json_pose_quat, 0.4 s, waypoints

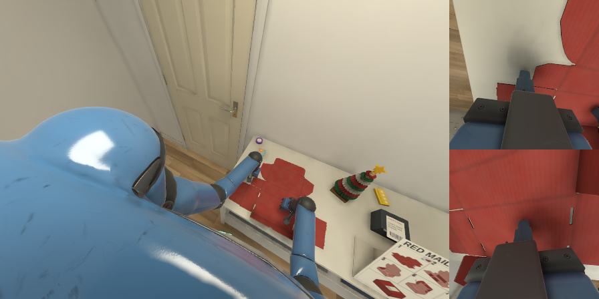R 484 -75 17, 10 23 -97, 16 -96 -21, 0. L 532 176 26, 0 0 -100, 14 -99 0, 0. Base. Camera 84 45 912, 48 36 -80, 60 -80 0
{"right": {"position": [0.484, -0.075, 0.017], "rotation": [0.111, -0.989, -0.076, -0.061], "gripper": 0.000}, "left": {"position": [0.532, 0.176, 0.026], "rotation": [0.000, 0.997, 0.072, 0.002], "gripper": 0.000}, "base": [0.000, 0.000, 0.000]}

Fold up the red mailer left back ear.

{"right": {"position": [0.483, -0.076, 0.005], "rotation": [0.108, -0.989, -0.077, -0.061]}, "left": {"position": [0.534, 0.175, 0.022], "rotation": [0.000, 0.997, 0.072, 0.001]}}
